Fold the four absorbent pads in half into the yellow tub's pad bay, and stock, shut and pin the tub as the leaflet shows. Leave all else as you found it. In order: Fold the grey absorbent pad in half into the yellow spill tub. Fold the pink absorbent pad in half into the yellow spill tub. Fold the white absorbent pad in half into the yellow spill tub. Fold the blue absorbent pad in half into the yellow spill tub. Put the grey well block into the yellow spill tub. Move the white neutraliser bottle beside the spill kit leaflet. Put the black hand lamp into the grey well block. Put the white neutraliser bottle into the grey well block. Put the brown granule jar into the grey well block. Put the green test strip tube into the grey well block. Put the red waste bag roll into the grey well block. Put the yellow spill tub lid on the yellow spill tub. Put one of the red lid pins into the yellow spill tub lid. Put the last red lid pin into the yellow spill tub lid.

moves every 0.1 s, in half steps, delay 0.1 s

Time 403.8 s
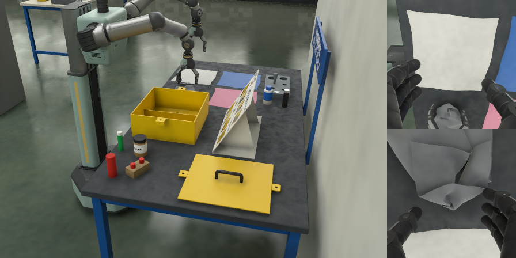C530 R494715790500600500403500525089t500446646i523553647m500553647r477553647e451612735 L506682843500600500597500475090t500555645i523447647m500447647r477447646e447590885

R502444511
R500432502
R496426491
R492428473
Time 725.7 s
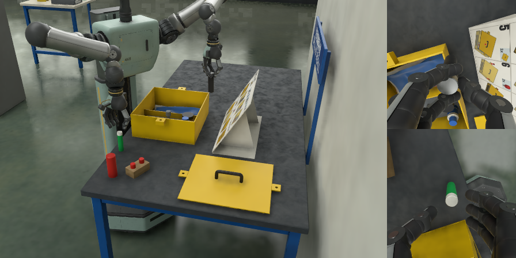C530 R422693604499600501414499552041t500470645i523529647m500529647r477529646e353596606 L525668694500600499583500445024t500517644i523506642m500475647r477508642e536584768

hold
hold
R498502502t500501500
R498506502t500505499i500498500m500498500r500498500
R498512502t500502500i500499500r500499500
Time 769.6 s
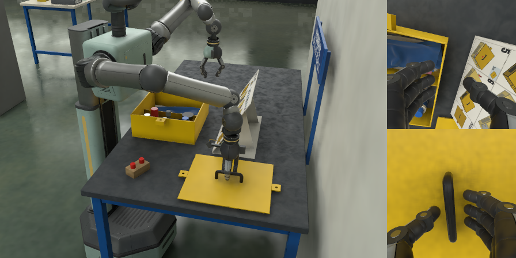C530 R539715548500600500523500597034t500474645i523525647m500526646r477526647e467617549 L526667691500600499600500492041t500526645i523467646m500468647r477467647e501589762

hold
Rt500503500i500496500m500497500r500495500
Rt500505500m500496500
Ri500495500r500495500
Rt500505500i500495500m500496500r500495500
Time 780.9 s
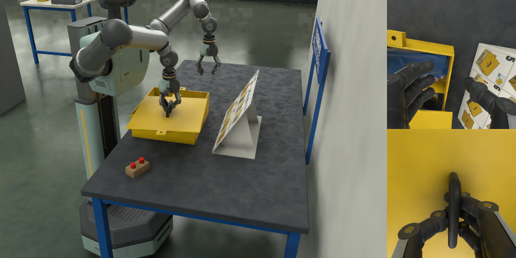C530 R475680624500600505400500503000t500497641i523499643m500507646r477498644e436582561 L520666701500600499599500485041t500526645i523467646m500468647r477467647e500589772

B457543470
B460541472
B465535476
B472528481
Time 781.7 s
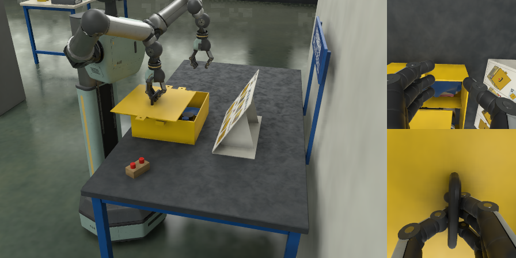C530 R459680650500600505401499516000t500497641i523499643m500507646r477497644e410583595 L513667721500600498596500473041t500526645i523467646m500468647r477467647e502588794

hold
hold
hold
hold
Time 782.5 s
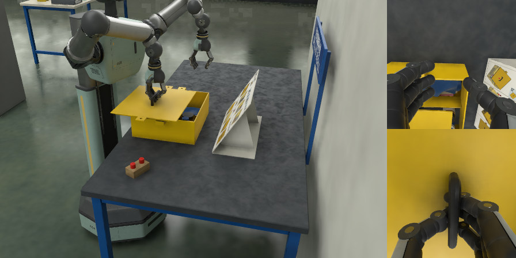C530 R459681649500600505401499516000t500497641i523499643m500507646r477497644e410582595 L513667720500600499596500473041t500526645i523467646m500468647r477467647e502588794

R512496517
R519498523500498498500
R526498529
R530500531502498498500
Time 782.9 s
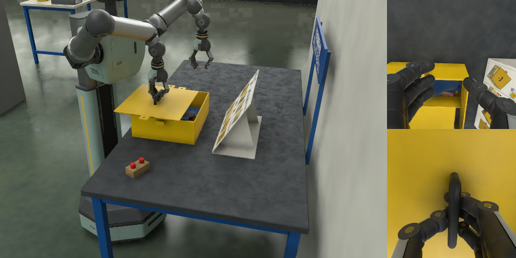C530 R463681654500600505401500515000t500497641i523499643m500507646r477497644e414582597 L513667720500600499596500473041t500526645i523467646m500468647r477467647e502588794

R532500532
R530500531i500495498
R529500533500498498500r500492496
R528500531
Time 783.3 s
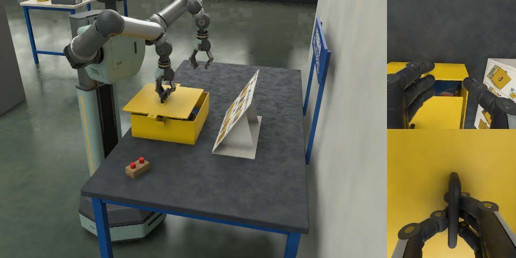C530 R470682661501600506401500514000t500497641i523499643m500507646r477497644e422584603 L513667720500600499596500473041t500526645i523467646m500468647r477467647e502588794

R523504526i500494497e527504527
R516510518e522506521
R511512513502498500500e519508515
R508508510e514508509
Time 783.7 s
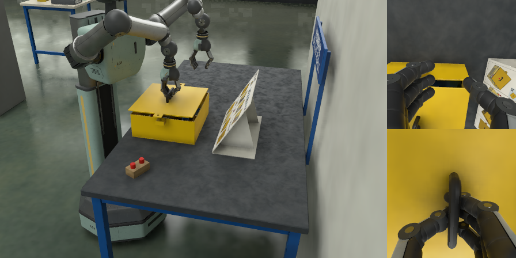C530 R476684666501600506401500513000t500497641i523499644m500507647r477497644e428585608 L513667720500600499596500473041t500526645i523467646m500468647r477467647e502588794

R503504507500500498500e511506507
R499502504e505504503
R498498502e502502502
Re502500502
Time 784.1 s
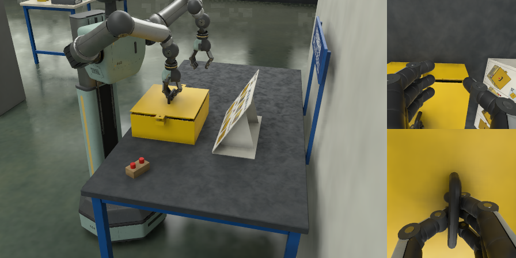C530 R477686667501600506401500512000t500497641i523499644m500507647r477497644e430586610 L513667720500600499596500473041t500526645i523467646m500468647r477467647e502588794

hold
hold
hold
R498498500
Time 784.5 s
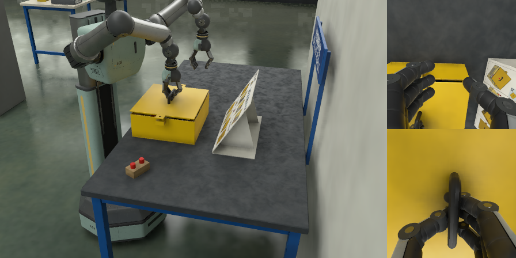C530 R477686667501600506401500512000t500497641i523499644m500507647r477497644e430586610 L513667720500600499596500473041t500526645i523467646m500468647r477467647e502588794

R498500500
R498502502
R498502502
R498502500
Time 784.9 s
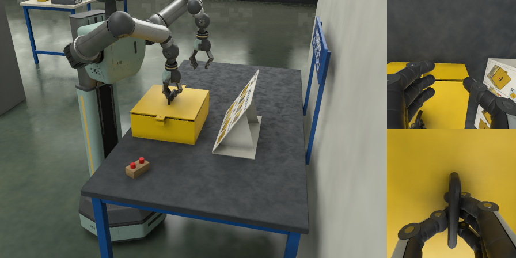C530 R477687668501600506401500512000t500497641i523499644m500507647r477497644e431586610 L513667720500600499596500473041t500526645i523467646m500468647r477467647e502588794

R496502499
R496504499
R496504499
R496502499
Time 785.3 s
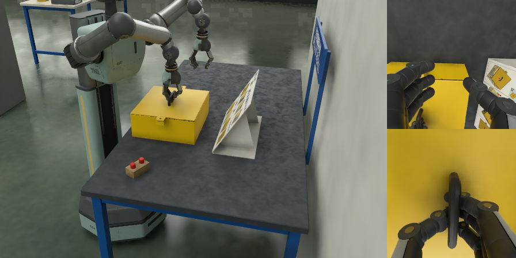C530 R477689667501600506401500512000t500497641i523499644m500507647r477497644e432587610 L513667720500600499596500473041t500526645i523467646m500468647r477467647e502588794

hold
R496498501
hold
R498498500
Ri500495498m500482492
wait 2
Rt500518489
hold
R498496500
hold
R498498500
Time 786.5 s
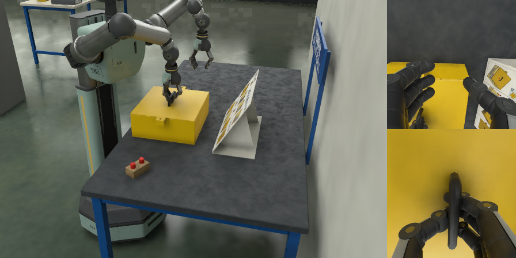C530 R477690668501600506401500513000t500497641i523498643m500508647r477496643e432588610 L513667720500600499596500473041t500526645i523467646m500468647r477467647e502588794

R498500500
hold
R498500500t500518489i500495498
Ri500495498m500481491
hold
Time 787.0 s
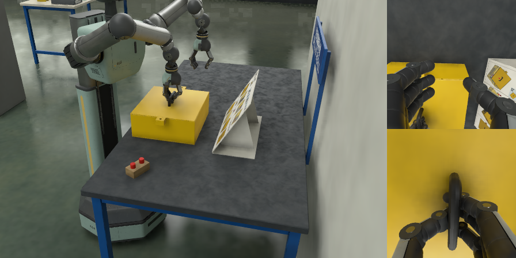C530 R477690668501600506401500513000t500498640i523497643m500508647r477495643e432588610 L513667720500600499596500473041t500526645i523467646m500468647r477467647e502588794

Ri500495498m500480491
hold
R496502499t500514492i500496498m500485494r500496498
Rt500505497i500499499m500495498r500499499
Rt500499500i500501500m500501500r500501500
hold
Rt500500499i500501500m500501500r500501500
Rt500500499i500501500m500501500r500501500
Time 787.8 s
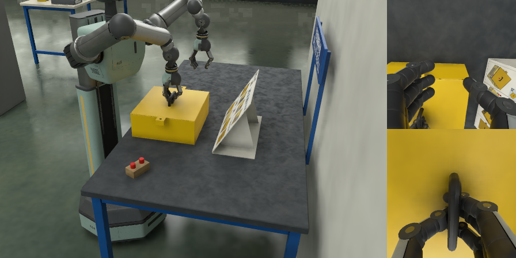C530 R477690668501600506401501513000t500496641i523498643m500509647r477495643e432588610 L513667720500600499596500473041t500526645i523467646m500468647r477467647e502588794

Rt500498499i500503500m500504500r500503500
Rt500492501i500511501m500508500r500511501
Rt500486503i500517503m500512500r500518503
Rt500482504i500519503m500516500r500519503
Rt500482503i500517502m500518500r500520503
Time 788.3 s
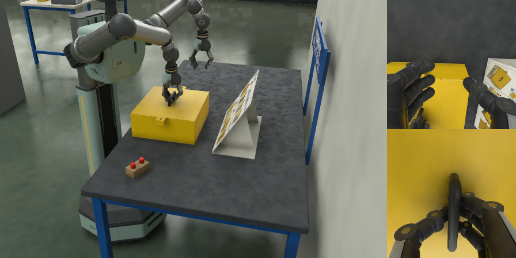C530 R477691667501600506401500512006t500490642i523507644m500514646r477504644e432589610 L513667720500600499596500473041t500526645i523467646m500468647r477467647e502588794

Rt500485502i500518502m500517500r500516502
Rt500491501i500517502m500507500
Ri500515501m500499500
Ri500512501m500495500
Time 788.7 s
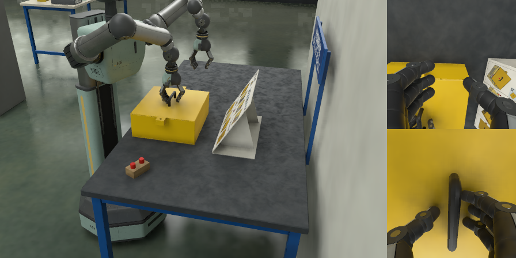C530 R477690667501600506401500512042t500473645i523523646m500533646r477525647e432588610 L513667720500600499596500473041t500526645i523467646m500468647r477467647e502588794

Ri500510501
hold
Ri500505502
Ri500503502m500499500
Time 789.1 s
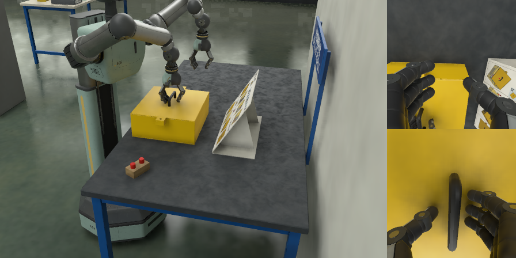C530 R477690667501600506401500512039t500471645i523531646m500528646r477526647e432588610 L513667720500600499596500473041t500526645i523467646m500468647r477467647e502588794

R496500499
R496496499i500502502
R497488497i500501502
R497474493i500499501
R496460491i500495499
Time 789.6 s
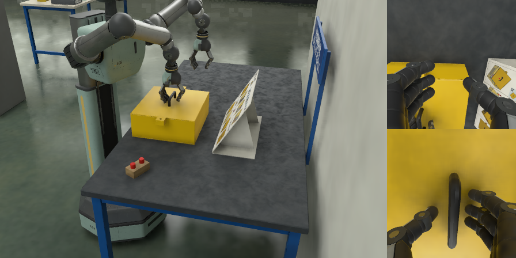C530 R477689667501600506401500512038t500471645i523533648m500527646r477526647e432588610 L513667720500600499596500473041t500526645i523467646m500468647r477467647e502588794

R496456491
R495458493i500496499
R497468495
R497478495
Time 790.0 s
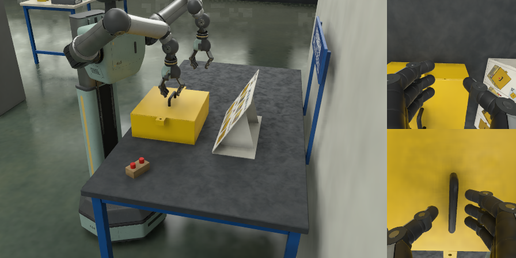C530 R477680665501600507401501512038t500471645i523528647m500527646r477526647e428584608 L513667720500600499596500473041t500526645i523467646m500468647r477467647e502588794

hold
R498496500
hold
hold
Rr500501500
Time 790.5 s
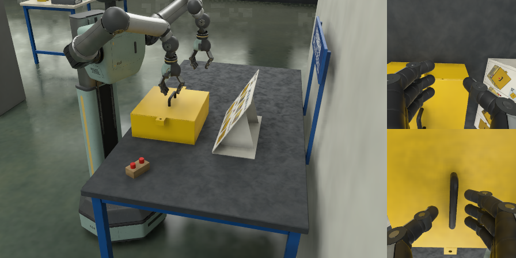C530 R477678665501600506401500512038t500471645i523527647m500527646r477526647e426582608 L513667720500600499596500473041t500526645i523467646m500468647r477467647e502588794

Rt500493502i500511502m500507502r500512502
Rt500478504i500532503m500522504r500537502
Rt500463502i500561491m500537502r500554495
Rt500463499i500556486m500539498r500556486
Rt500469496i500537485m500527496r500542481
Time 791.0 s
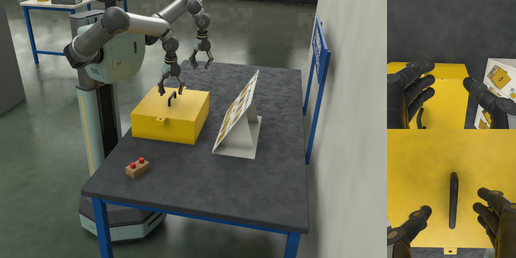C530 R477678665501600506401500512074t500454649i523558650m500547650r477558650e426582608 L513667720500600499596500473041t500526645i523467646m500468647r477467647e502588794

Rt500482496i500516491
Ri500512491r500511492
Ri500509493r500506495
R497500497t500500499m500498500
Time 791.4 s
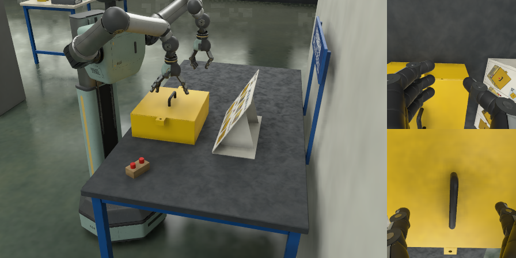C530 R477678665501600506401500512126t500426646i523596635m500573647r477599632e426582608 L513667720500600499596500473041t500526645i523467646m500468647r477467647e502588794

R493500486500502500500t500504500m500495500
R490500471500504500500t500508500m500492500e484496488
R483500449498508502500t500510500i500501499m500490500
R477500429498514502500t500510500m500489500
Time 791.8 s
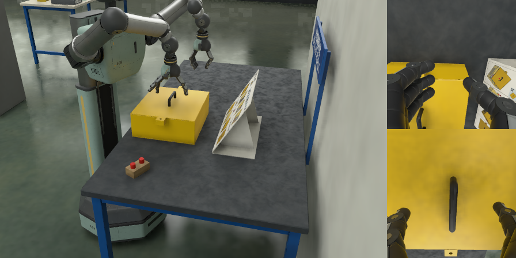C530 R476678662501600506401500514121t500429646i523602630m500568647r477602629e425582607 L513667720500600499596500473041t500526645i523467646m500468647r477467647e502588794

R477502419498516500500t500509499m500489499
R476504415498516502500t500507499m500489499
R476502415496516501500t500506499m500489500
R474502414496518501500t500506499m500489500
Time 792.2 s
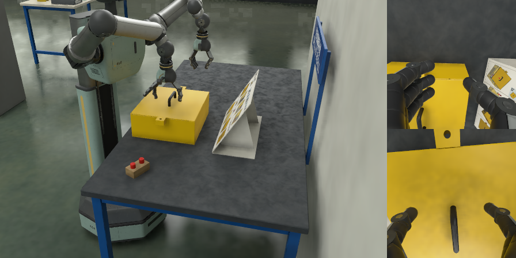C530 R472679645501600505403500525096t500440645i523603629m500554646r477602629e415583597 L513667720500600499596500473041t500526645i523467646m500468647r477467647e502588794

R474502416496516501500t500507500m500489501e454504469
R474504414496516501500t500508500m500488500e453504473
R476506417498516502500t500509500m500488500e457510472
R476508415498516502500t500509500m500488500e457512472
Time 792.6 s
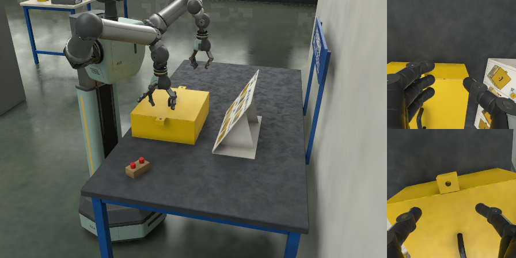C530 R467680627501600502407500537077t500447645i523603629m500542647r477602629e404584590 L513667720500600499596500473041t500526645i523467646m500468647r477467647e502589794

R474512414498514502500t500509500m500495500
R474514416498514502500t500509500m500495500
R475518420498514500500t500509500m500497500
R477522423498512500500t500510500
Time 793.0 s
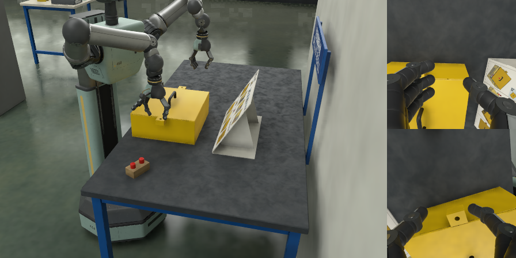C530 R462682608500600501412499547058t500456645i523603629m500532647r477602629e395588584 L513667720500600499596500473041t500526645i523467646m500468647r477467647e502589794

R475526422498510500500t500511500
R476526425498510500500t500507499i500498502m500488497r500498501e475518484
R476528427498510500500t500501500i500499500m500499500r500500499e478516487
R476528427498510500500t500501500i500500499r500501499
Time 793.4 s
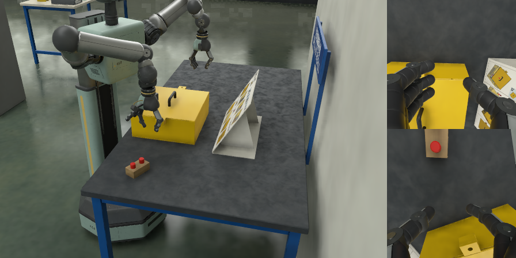C530 R457688591500600501416499554043t500467645i523603629m500527646r477602630e387593579 L513667720500600499596500473041t500526645i523467646m500468647r477467647e502588794

R475530429500510500500t500502500i500501499
R477532429500510500500r500501500 L498498502
R482536445498508500500t500502500
R486540462m500501500e497538485
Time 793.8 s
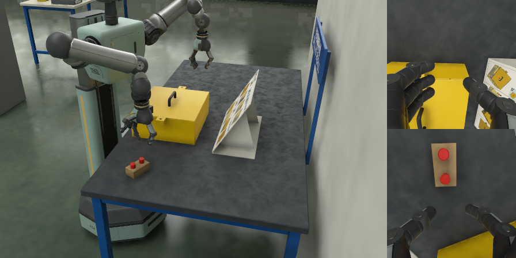C530 R452695575500600501420499560042t500468645i523603629m500528647r477603628e382598576 L513667720500600499596500473041t500526645i523467646m500468647r477467647e502588794

R492540482
R495536493
R498524500
R498516502e503518495
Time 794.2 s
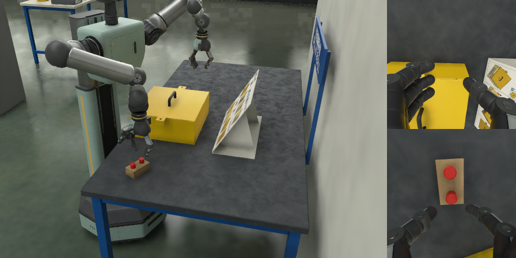C530 R450704569500600500421500562042t500469645i523603629m500529647r477603629e382604573 L513667720500600499596500473041t500526645i523467646m500468647r477467647e502588794

Re503516497
hold
hold
hold
